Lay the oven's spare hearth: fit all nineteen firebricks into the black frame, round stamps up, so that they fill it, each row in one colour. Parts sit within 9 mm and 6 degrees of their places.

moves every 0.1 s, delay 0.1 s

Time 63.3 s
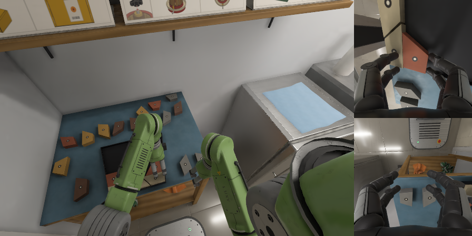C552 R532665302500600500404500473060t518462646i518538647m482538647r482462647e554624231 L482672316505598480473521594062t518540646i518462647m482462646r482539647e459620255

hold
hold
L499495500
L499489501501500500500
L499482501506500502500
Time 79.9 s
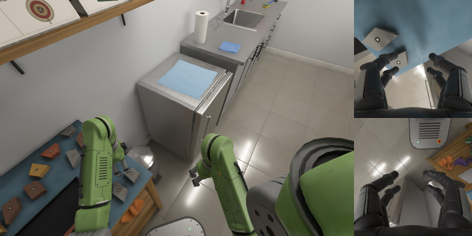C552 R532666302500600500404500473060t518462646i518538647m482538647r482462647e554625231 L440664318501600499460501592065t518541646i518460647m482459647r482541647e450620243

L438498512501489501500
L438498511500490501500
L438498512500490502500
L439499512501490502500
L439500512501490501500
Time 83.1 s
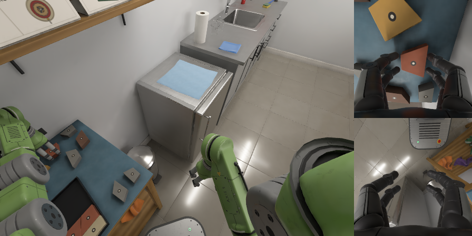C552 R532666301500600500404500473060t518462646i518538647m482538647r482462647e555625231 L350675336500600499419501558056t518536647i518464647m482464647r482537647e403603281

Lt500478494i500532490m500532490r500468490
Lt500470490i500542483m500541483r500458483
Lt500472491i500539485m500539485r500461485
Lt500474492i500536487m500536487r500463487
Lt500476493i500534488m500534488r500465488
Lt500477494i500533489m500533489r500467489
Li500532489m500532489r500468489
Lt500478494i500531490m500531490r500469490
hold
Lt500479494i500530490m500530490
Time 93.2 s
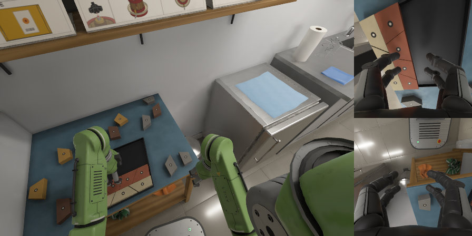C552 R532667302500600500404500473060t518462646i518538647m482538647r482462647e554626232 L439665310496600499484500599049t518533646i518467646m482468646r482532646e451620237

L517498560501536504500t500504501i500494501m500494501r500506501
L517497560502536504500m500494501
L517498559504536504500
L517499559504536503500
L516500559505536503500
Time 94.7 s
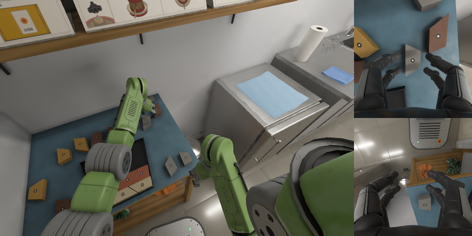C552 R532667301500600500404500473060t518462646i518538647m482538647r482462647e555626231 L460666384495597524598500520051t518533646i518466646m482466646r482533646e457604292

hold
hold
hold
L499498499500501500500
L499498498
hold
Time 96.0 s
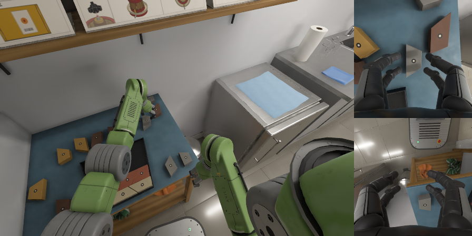C552 R532667301500600500404500473060t518462646i518538647m482538647r482462647e554626231 L460667384495597524598500520051t518533646i518466646m482466646r482533646e457605292

L500528499
L500519499500500500500
L500510498t500495500i500505500m500505500r500496500
Lt500491500i500510500m500510500
Lt500496500i500504500m500505500r500496500
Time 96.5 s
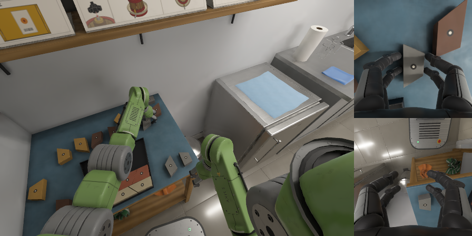C552 R532667301500600500404500473060t518462646i518538647m482538647r482462647e555626231 L460678384495597523598500521046t518531646i518469646m482469646r482532646e457607293

Lt500502500i500504500m500505500r500496500
Li500499500m500499500r500499500
Lt500488497i500516496m500516496r500485497
Lt500475492i500531488m500531488r500469489
Lt500469487i500541480m500542479r500458480
Lt500471488i500540481m500540480r500460481
Lt500473489i500538482m500539482r500462483
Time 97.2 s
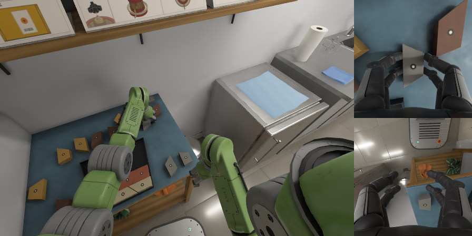C552 R532667301500600500404500473060t518462646i518538647m482538647r482462647e554626231 L460678384495597523598500520037t518527646i518473646m482474646r482527646e457608293

L499499499t500474490i500537484m500537483r500464484
Li500536485m500536484r500465485
Lt500475491i500536484
L500496499i500535485r500466486
L500492499t500476491m500535484
L500483499
L500472498
L499469497500499500500
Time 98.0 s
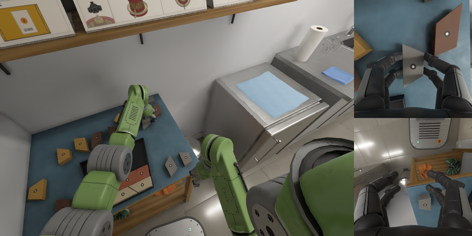C552 R532667301500600500404500473060t518462646i518538647m482538647r482462647e555626230 L460673384495597523598500520037t518527646i518473646m482474646r482527646e457607293

L498476495500497500500
L494487486500490500500
L488493474500481500500
L482497461500472500500
L477497450499464500500
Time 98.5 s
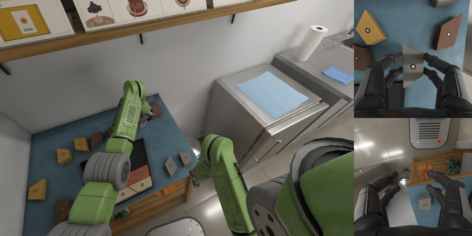C552 R532667301500600500404500473060t518462646i518538647m482538647r482462647e554626230 L455665374489597522589500545037t518527646i518473646m482474646r482527646e456610283

L474498444499460500500
L474499443499458500500
L474500443499458500500
L473500443498457501500
L473502444498457501500
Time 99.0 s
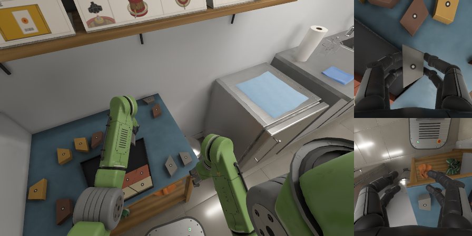C552 R532667301500600500404500473060t518462646i518538647m482538647r482462647e554626231 L442664348479597511541498591037t519527646i518473646m482474646r482527646e453617267

L473503444498457500500
L474503445499459500500
L476503449499463501500
L481503459498470501500
L487502472498479500500
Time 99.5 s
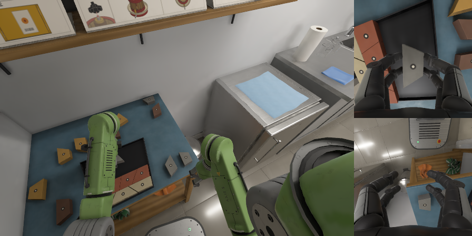C552 R532667301500600500404500473060t518462646i518538647m482538647r482462647e555626231 L428666319477597494470499596037t519527646i518473646m482474646r482527646e450621249

L493501485499488500500
L497501494
hold
hold
L501499499499500500500
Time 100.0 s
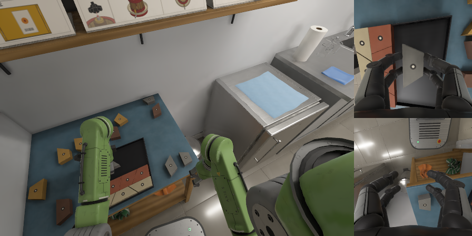C552 R532667301500600500404500473060t518462646i518538647m482538647r482462647e555626231 L426666314479597490456500590037t519527646i518473646m482474646r482527646e449621245

hold
hold
L500503499
L500508498
L501516498
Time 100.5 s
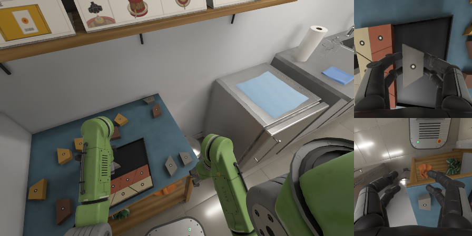C552 R532667301500600500404500473060t518462646i518538647m482538647r482462647e555626231 L426668314479597489457500590037t519527646i518473646m482474646r482527646e449621246

L501523499500501500500t500482494i500527490m500527490r500474491
L501520499t500494499i500510498m500510498r500491498
L500512499501500500500t500501500i500499500m500499500r500501500
L500505499t500501500i500499500m500499500r500501500
Lt500501500i500498500m500499500r500501500
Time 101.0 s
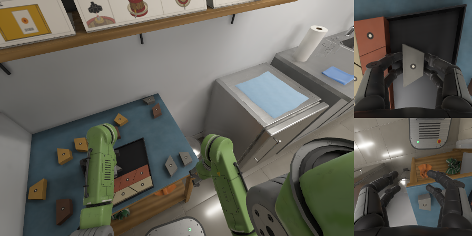C552 R532667301500600500404500473060t518462646i518538647m482538647r482462647e555626231 L426677314479597489457500590041t519529646i518472646m482472647r482529646e450626245

L500499499500500499500t500502500i500499500m500499500r500501500
L500498499499500497500t500503500i500498500m500498500r500502500
L499496500496499491500r500502500
L498494501494498484500t500500499
L497493501493498481500
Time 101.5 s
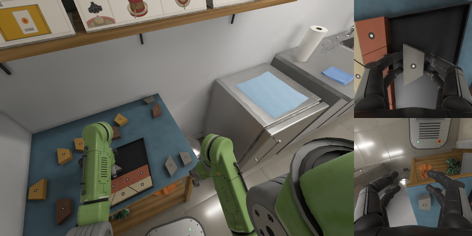C552 R532667302500600500404500473060t518462646i518538647m482538647r482462647e554626231 L426676314488598486456508590047t519532646i518469646m482470647r482532646e448625247

L497494500494498482500t500500501i500498500m500498500
L499495497496498488500t500501501r500501500
Re500501500 L502497493498499494500m500498500e497487500
L506499487t500501500
L509499482
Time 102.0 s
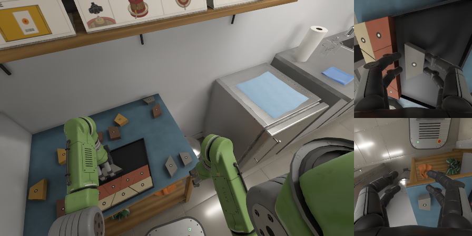C552 R532668301500600500404500473060t518462646i518538647m482538647r482462647e555627231 L427675311511597478458525587049t519533647i518468646m482468647r482533646e444618252

L509499482
L507499486
L504500492
hold
L501501499
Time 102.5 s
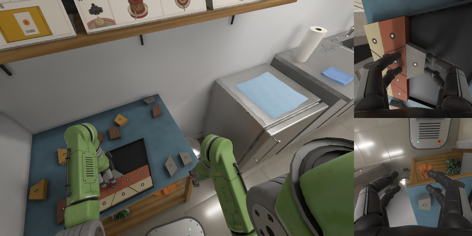C552 R532668302500600500404500473060t518462646i518538647m482538647r482462647e554627232 L429674306510597478458524587051t519534647i518468646m482468647r482534647e446618246

Lt500498500r500498500
hold
Lr500498500
L500499499
L500495500t500498500r500497500
L500489501501500501500t500499500i500498500m500498500r500499500
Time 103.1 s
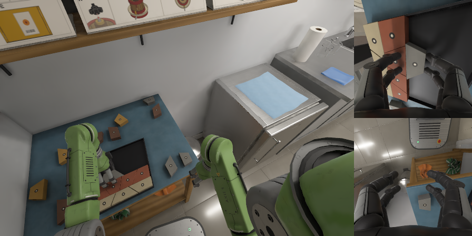C552 R532668301500600500404500473060t518462646i518538647m482538647r482462647e555627231 L429674306511597478458525587050t519534647i518468646m482468647r482534647e446618246

L500482500506501503500t500500499
L502479499512502505500t500501500i500498500m500498500r500501500
L511484499514506506500t500502500r500502500e510513474
Re500501501 L521491500514512505500e510517474
L536496504509522503500
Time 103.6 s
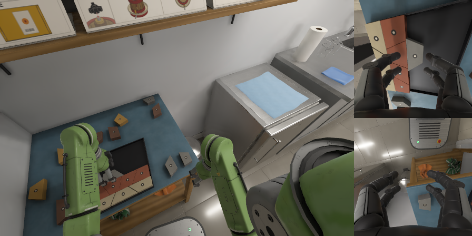C552 R532666302500600500404500473060t518462646i518538647m482538647r482462647e554626232 L432665307502600494462506592053t519534647i518466646m482466647r482534647e449618239

L549497508503531501500
L557498510500537500500
L560498511500540499500
L562499511500540499500
L562500510500540499500
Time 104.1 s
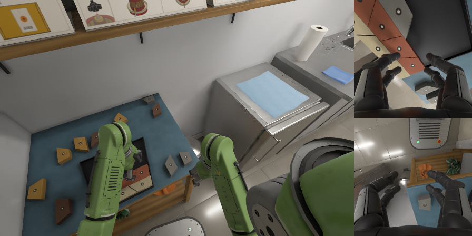C552 R532666301500600500404500473060t518462646i518538647m482538647r482462647e554626231 L459663311499600500523501597053t519535647i518466646m482466647r482535647e452619236

L562501510500540499500
L561502509500539499500
L554502508500535498500
L544502507500529498500
L528502505500519499500
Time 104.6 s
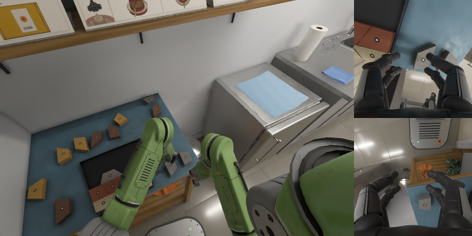C552 R532666301500600500404500473060t518462646i518538647m482538647r482462647e554626232 L490664316499600500580501560053t519535647i518466646m482466647r482535647e459616247

L515501502500510499500
hold
L501499500501501499500
hold
hold
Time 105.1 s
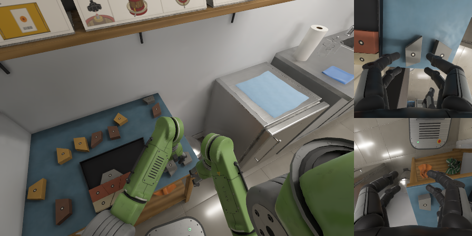C552 R532666301500600500404500473060t518462646i518538647m482538647r482462647e554626232 L496664317500600500587500548053t519535647i518466646m482466647r482535647e462616250

L499504500
L499511500
L500520500
L499527500t500497500i500502500m500503500r500497500
L499523499t500492500i500508500m500508500r500492500
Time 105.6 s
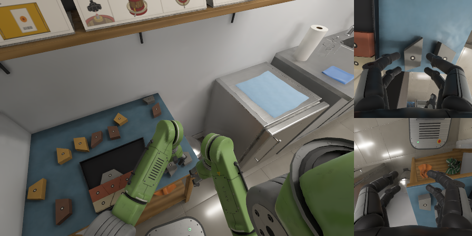C552 R532666301500600500404500473060t518462646i518538647m482538647r482462647e554626231 L496671318500600500587501548053t519535647i518466646m482466647r482535647e462618250

L499514499t500497500i500504500m500504500r500496500
Lt500488497i500518496m500518496r500482496
L500501499t500496500i500503500m500504500r500496500
Lt500496499i500505499m500506499r500494499
Lt500485496i500521494m500522493r500478493
L500500499t500474490i500536485m500537484r500463484
Lt500472489i500539482m500540482r500461482
Lt500474490i500537483m500538483r500463483
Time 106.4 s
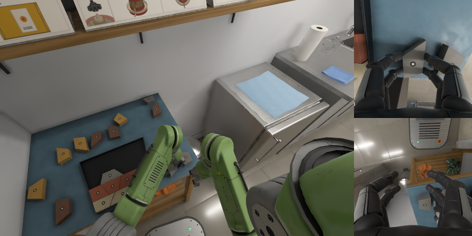C552 R532666301500600500404500473060t518462646i518538647m482538647r482462647e554626231 L496676318500600500587500549037t519527646i518473646m482473646r482527646e462622249

Lt500476490i500535484m500536484r500465484
Lt500477491i500533486m500534485r500466485
L500495499t500478492m500533486r500467486
L500489499i500533487
L500479500
L499472500500499500500
L496474499500497500500
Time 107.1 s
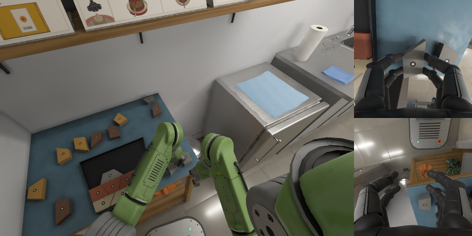C552 R532666301500600500404500473060t518462646i518538647m482538647r482462647e554626231 L496670318500600500587500549038t519527646i518473646m482473646r482527646e462620249

L491483499500494500500
L479491501500484500500
L466495502500473500500i500532487r500468487
L453498502499462500500
L445498503500455500500
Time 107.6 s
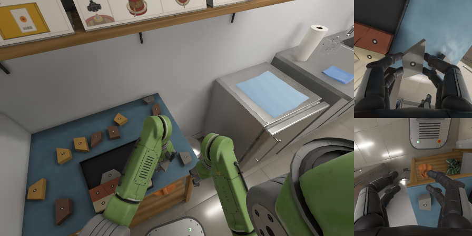C552 R532666301500600500404500473060t518462646i518538647m482538647r482462647e554626231 L485664319500600500569499573038t519527646i518473646m482473646r482527646e459617248

L441499503500452501500
L440501503499451501500
L442503503500452501500
L446503503500455501500
L457503502500465501500
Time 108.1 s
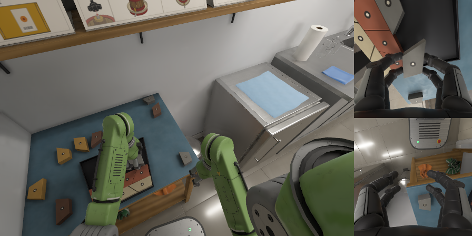C552 R532666301500600500404500473060t518462646i518538647m482538647r482462647e554626231 L455664321501600500487500599038t519527646i518473646m482473646r482527646e453621246

L470503501500475501500
L483501500500486501500
L493500500500494501500
hold
hold
